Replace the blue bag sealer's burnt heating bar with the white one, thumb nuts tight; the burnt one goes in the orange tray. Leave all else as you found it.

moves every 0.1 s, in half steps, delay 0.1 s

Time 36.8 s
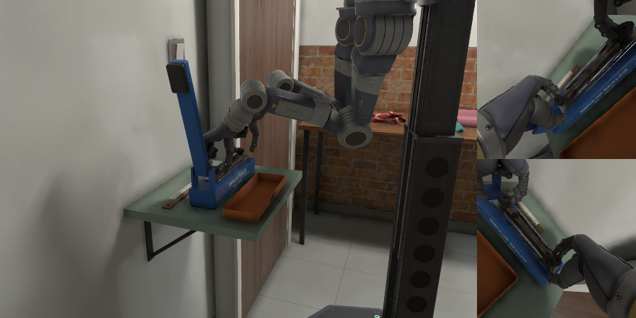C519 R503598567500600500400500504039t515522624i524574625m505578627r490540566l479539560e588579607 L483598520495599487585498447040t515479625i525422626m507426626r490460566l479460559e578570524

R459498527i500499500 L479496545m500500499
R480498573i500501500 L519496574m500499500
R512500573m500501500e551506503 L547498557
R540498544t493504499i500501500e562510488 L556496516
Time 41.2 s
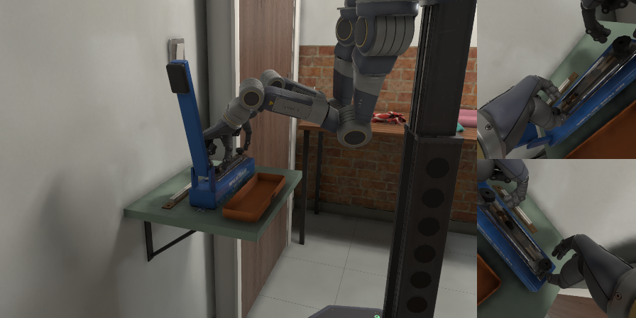C519 R499598576500600499400500503037t515520625i524572626m507572625r490540566l479539560e589579607 L484598530495599487585497447037t514479624i523428625m506427625r490460566l479460559e580570524

R528498478e527508465 L517500467e510510483
R512496456 L489500457
R494500459 L473502466509498496500
R478502479i500493499 L471506486523498488500m498507499
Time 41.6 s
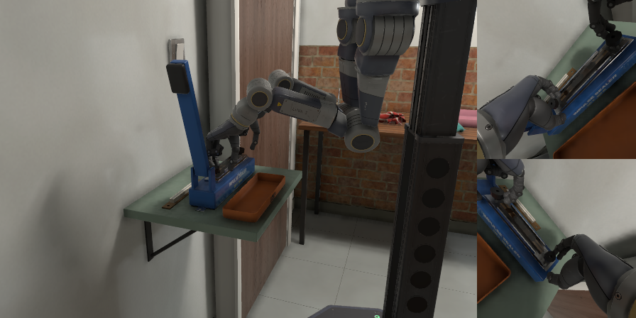C519 R504597572499600500400499504039t515521624i524578626m507572625r490540566l479539560e595581600 L487597525494599487585498447039t515479624i524428625m508422626r490460566l479460559e582572521

R481500490i500494499 L480502499522500491500m499507499
R493498499i500499500 L492496501m500502500
hold
Lm500499500
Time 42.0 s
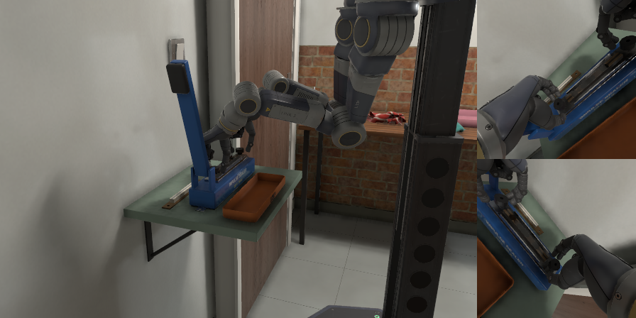C519 R500598569500600500400500503035t515521624i524571625m507572625r490540566l479539560e588579606 L482598524500600500585500447036t515479624i524427625m506429625r490460566l479460559e574570524

R502498499 L502500499m500499500
hold
hold
L498500501
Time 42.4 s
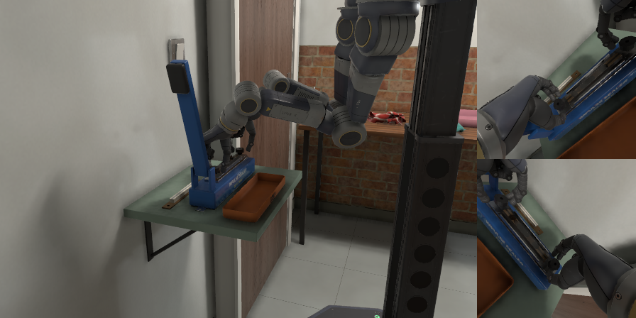C519 R500598570500600500400500503036t515521624i524572626m507572625r490540566l479539560e588579606 L483598524500600500585500447036t515479624i524427625m506428625r490460566l479460559e574570524

hold
L502500499
hold
hold
Rt500504501i500494500m500495500 Lt500495500i500504500m500505500
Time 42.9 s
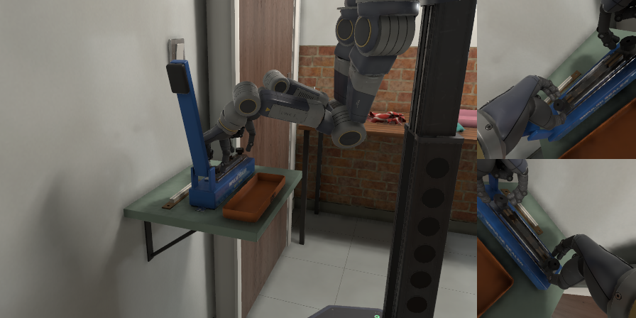C519 R500598570500600500400500503036t515521624i524572626m507572625r490540566l479539560e588579606 L482598524500600500585500447036t515479624i524427625m506428625r490460566l479460559e574570524

R502500499500498500500t500509501 Li500510500
Rt500504500i500494500m500495500 L502498499500498500500i500504500m500505500
Rt500506500i500495500m500495500 Lt500496500i500504500m500505500
R502500499500498500500t500504499m500498500r500500499 L502498499500496500500t500496500i500503500m500504500
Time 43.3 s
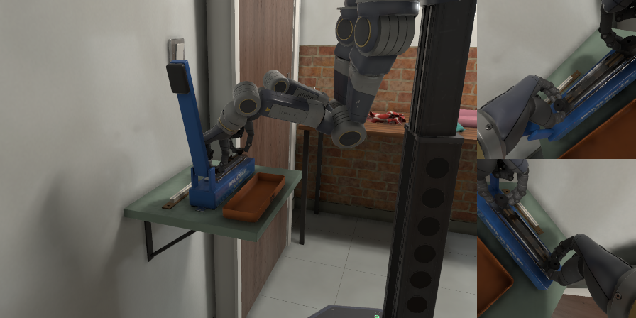C519 R500598570500600500400500502024t515527625i524566626m507567625r490540566l479539560e588579606 L482598524500600500585500448026t515474624i524434625m506433625r490460566l479460559e574570524

R502498499500494500500t501511497i499495498m499496498r500500498l500500498 L502498499500494500500t500496500
R502498499500484500500t502517495i499493497m499493497r500500497 L502498499500486500500t501495499i500502500m500502499r500500499
R502498499501478502500t502518494i499492497m499491496r500500497l501500497 L502498499500478500500t501488496i499504498m500505497r500500497l500500498
R502494499501484502500i499491498r500500497 L502496499500484500500t502482494i499507497m500508496
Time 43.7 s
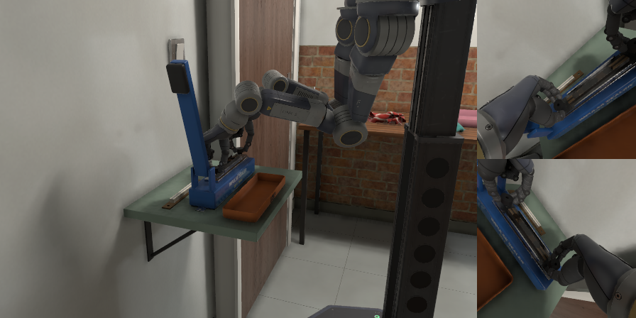C519 R500598570500600500400500494019t515530624i524563625m506565625r490540564l478539558e588579606 L482598524500600500589500455022t515472624i524435626m506435625r490460566l479460559e575569525

R502492499r500500497l501501498 L502492499t501484495i499508497r500500497l500500497e500492511
R499494498r500500497l501501498 Lt501484495i499510497m500508497r500500497
Rr500500497l500500498 L502498499r500500497l501499498
R502498499t501517495m500492497l500500498 Li498509498r500500497l501499498
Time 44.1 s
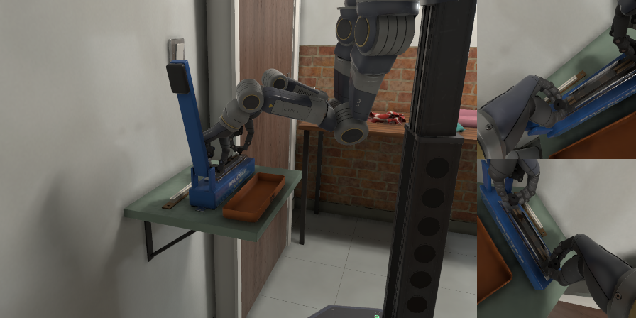C519 R500597570500600500401500489019t515530624i524563625m506565625r490540561l479540555e588579608 L482597524500600500591500460019t515470624i524435625m507436624r490460562l479460556e576568527

Rr500501497l500500498 Lr500500497l500499498
hold
Rl500501498 Lr500499497l500500498
hold
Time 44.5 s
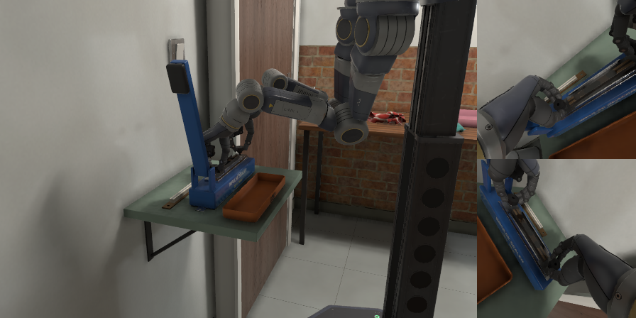C519 R500597570500600500401500489019t515530624i524563625m506565625r490541558l479540553e588579608 L482597524500600500591500459019t515470624i523435625m507436624r490460559l479459554e576568527

Rr500501499 Ll500499498
R500500500 L504498498
L504496498r499499499
Rr499501499l500501499
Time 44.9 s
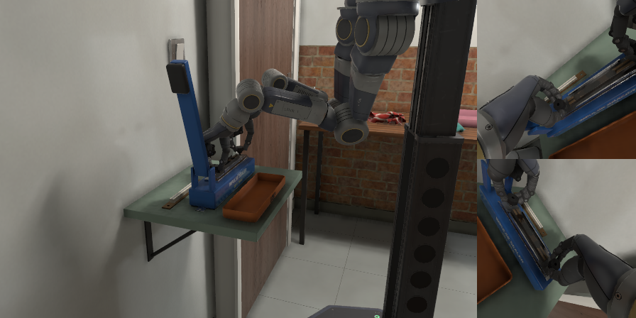C519 R500597570500600500401500489019t515530624i524562625m506565625r490541557l478541552e588579608 L482597524500600500591500459019t515470624i523435625m507436624r490459557l478458551e576568527

hold
hold
R500492500 L502490499
R500482500500498500500 L502482499500498500500
R502478499500490500500 L502478499500484500500
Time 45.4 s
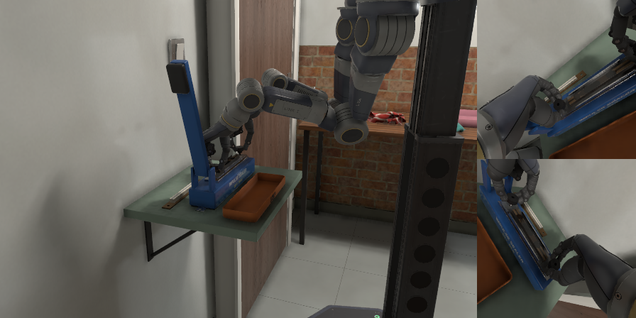C519 R500596570500600500401500489019t515530624i524562625m506565625r490542556l478542551e587578608 L482596524500600500591500459019t515470624i523435625m507436624r490458556l478458551e576568527

R502480499500480500500 L500480500501472502500
R494488507500476500500t501516495i498494498r500501500 L496488506501472502500
R484496515500476500500 L487496512500472500500
R465502531500466500500t500515496m500493498e471474555 L471502525499460498500
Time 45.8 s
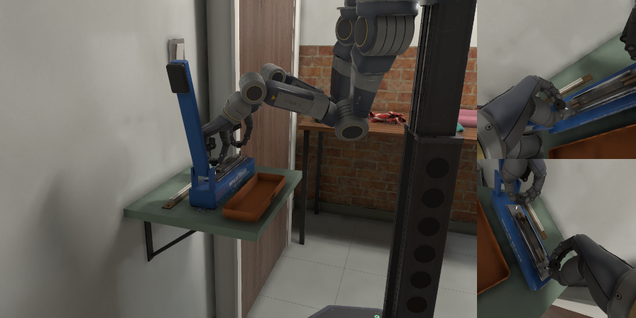C519 R499592570500600500403500477018t515530624i524562625m506565625r490542556l478542551e584577613 L482592525499600500597501475019t515470624i523435625m507436624r490458556l478458551e578566530

R447510545500456500500i499494498e459462569 L456502540499446498500
R444530549498462501500t501515495 L442502554500440500500
R452554541498474501500 L431502565501442502500
R475574523498486501500t501512496i499495498 L428500566499450503500
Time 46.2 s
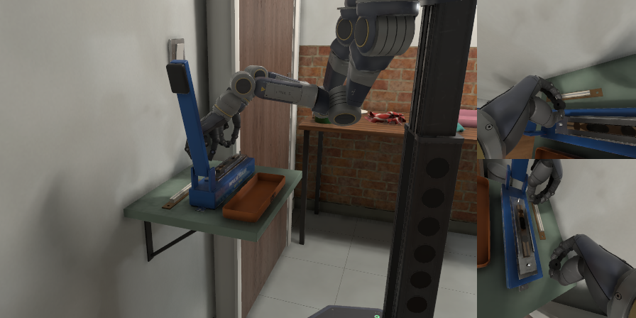C519 R489596579500600500413500451018t514531624i523562625m506566625r490543556l478542551e576570625 L472593533501600500599499513019t515470624i523435625m507436624r490458556l478458551e574556540

R495580504m500493497 L430506561499460503500
R505564496501500502500t501514496i499494498m500492497 L443532547501470502500
R503542497t502516495i499493498m500491497 L463560530501478502500
R502526499t502517495 L484578513e464508480
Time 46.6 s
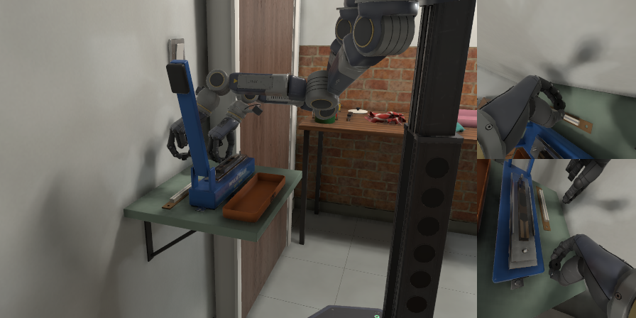C519 R485612582500600499416500445018t514530624i523562625m506566625r490543556l478542551e579572622 L457596547500600500590500543019t515470624i523435625m507436624r490458556l478458551e559547544

R501516497 L497578503e481516480
R504508498 L504560498e489516483
L503538497e491512489
R503500497 L504524498
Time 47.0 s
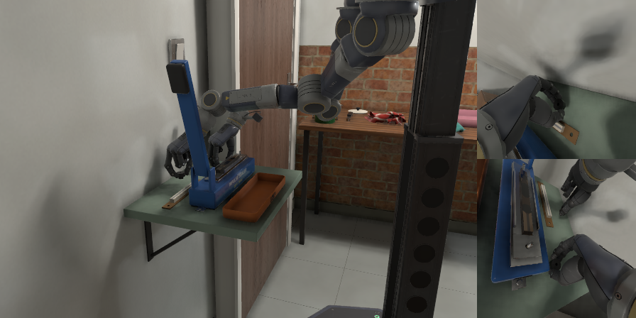C519 R485616582500600499416500446018t514531624i523562625m506566625r490543556l478542551e580573621 L454612549500600500588500547019t515470624i523435625m507436624r490458556l478458551e554550539

L502514499i499510497m499507498r500499499
L501506497
hold
hold
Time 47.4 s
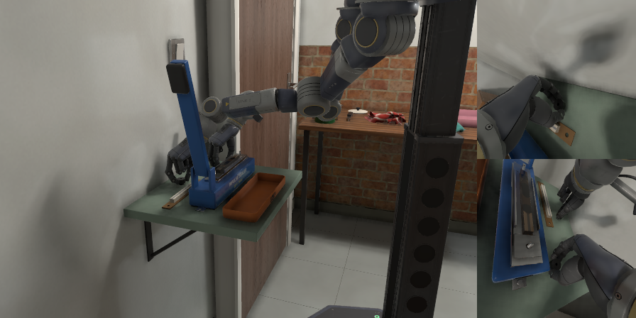C519 R485616582500600500416499446018t514531624i523562625m506566625r490543556l478542551e580573621 L454616549500600500588500547019t515470624i524435625m506436625r490458556l478458551e553551538

hold
hold
Rt501512496i499495498m500493497 L502498499500498500500t500488497i499507498m500505498
Rt500504499i500498499m500498499 Lt500496499i500502499m500502499
Rt500499500i500501500m500501500 Lt500501500i500499500m500499500
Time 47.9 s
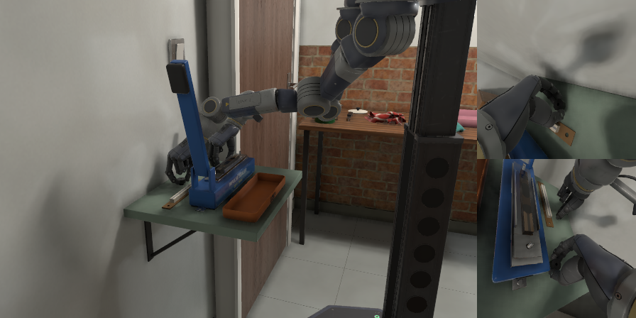C519 R485616582500600500416500446018t514531624i523562625m506566625r490543556l478542551e580573621 L454616549500600500588500547019t515470624i524435625m506436625r490457556l478458551e553551538

Rt500498500i500502500m500502500 L501494497t500502500i500498500m500498500
Rt500497500i500504500m500503500 L503484497t500503500i500497500m500497500
Rt500496500i500505500m500504500 L503468497t500504500i500496500m500496500
Rt501488500i500513500m500512500r500498503l501498503 L501444497t500507500i500493500m500492500r500500503l501502502
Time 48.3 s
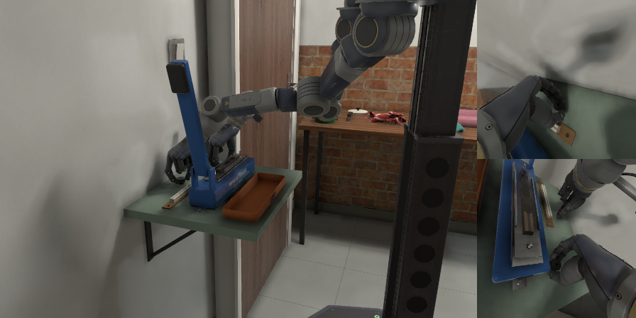C519 R485616582500600500416500445023t514528624i524564625m506568625r490543556l478542551e580573621 L454615549500600500588500547024t515473624i524433625m506434625r490457556l478458551e553551539

Rt501487500i500514500r500497504l501497505 L504422498r500501503l500501503
Rm500508500r500498506l501498506 L515412494500506500500r500502507l501502506
R502494499 L531416485500514500500r500501504e539482527
R502486499r500500502l500500504 L564448472499528498500l500500503
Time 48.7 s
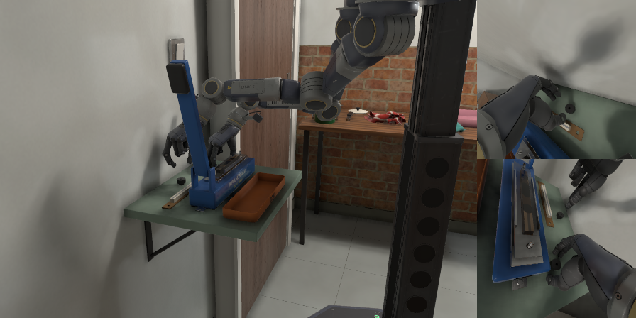C519 R485616582500600499416500446049t515516624i524579625m506579625r490540560l479539555e580573621 L455599549500600500589500546038t515479624i524426625m506426625r490459560l478460554e557548543

R501476497r500500502l500500502e491490515 L594480462499542498500r500500502l500500502
R503456497r500500502l500500502 L610494453500550500500
R503434497r500500502 L613496448500552500500r500500502
R503420490500504500500r500500502 L607500435500552500500r500500502l500500501
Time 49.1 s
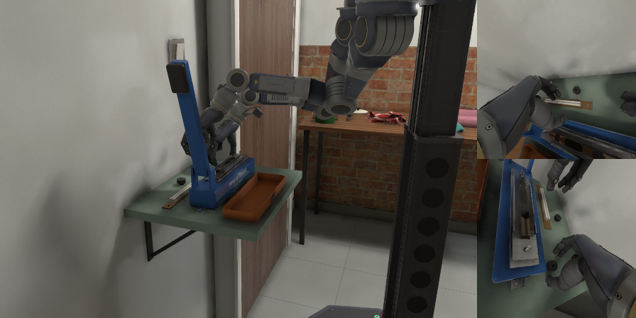C519 R485611582500600500416500446051t515514624i524580625m506580625r490540564l478539559e579571623 L474592542500600500598500519039t515480624i524426625m506426625r490459563l478461558e577553543

R502416484502512499500r500500502 L596502422499552498500
R508440451502536499500 L573500403499548498500
R513472415499564498500 L550502389501544497500r500501501e497552428
R515490399500576500500 L534502393501536497500e480540439
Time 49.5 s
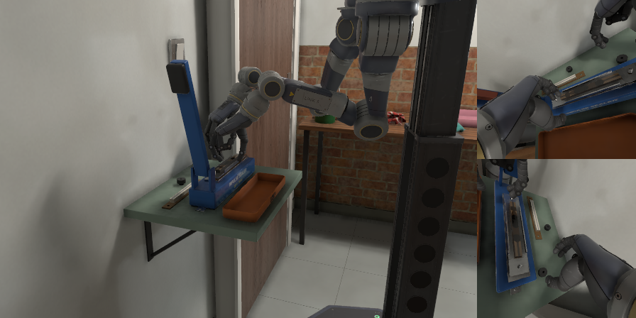C519 R486595577500600500409500457051t515514624i524580625m506580625r490540566l478539559e574570623 L495592525499600499598501480039t515480624i524426625m506426625r490459565l478461559e592567526

R515496399502578499500 L527502407500528500500e476530447
R515500405500576500500 L522502431500522500500
R515504414499570503500 L514502455499514498500
R511518437499548503500 L508502477499508498500
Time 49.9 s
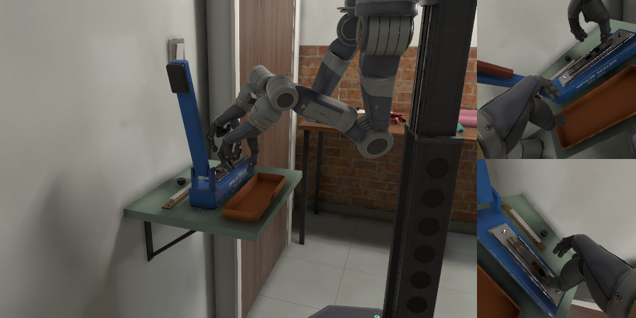C519 R490594556501600500401501514051t515514624i524580625m506580625r490540566l478539559e562572608 L501592505499600500591501458039t515480624i524426625m506426625r490460566l478461559e588574515

R507536469500524500500 L505500491
R505538491500508500500e502502495
R504528498
R503516501
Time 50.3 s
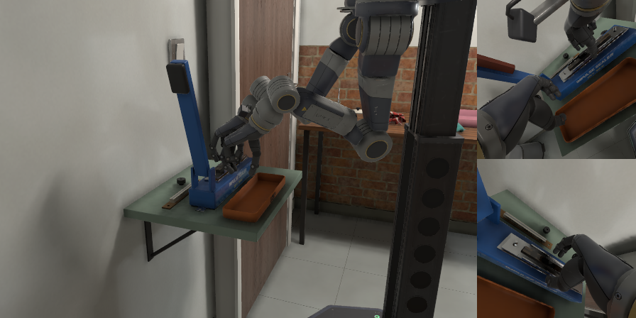C519 R491600547500600500407500538051t515514624i524580625m506580625r490540566l478539559e557571601 L502592502500600500589500454039t515480624i524426625m506426625r490460566l478461559e587576513

L502500499
hold
hold
hold
